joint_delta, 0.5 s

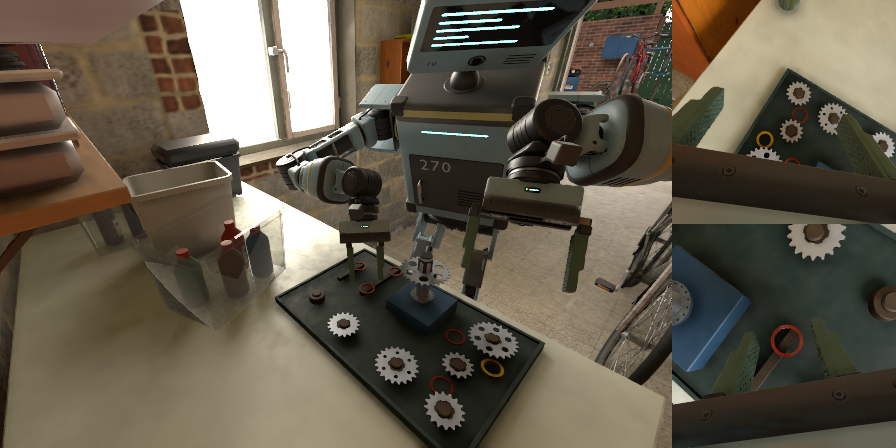R joints 92 34 -74 112 -130 74 44, 540 -66 58, 47 29 -83, 53 -85 0, 51. L joints 117 41 -79 105 -124 84 65, 631 202 223, 67 4 -74, 5 -100 0, 110. Torso joints 414. Base. Camera 1036 187 480, -74 -49 -46, -53 85 -5

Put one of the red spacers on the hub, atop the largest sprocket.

R490497495495487491501500 B500500500
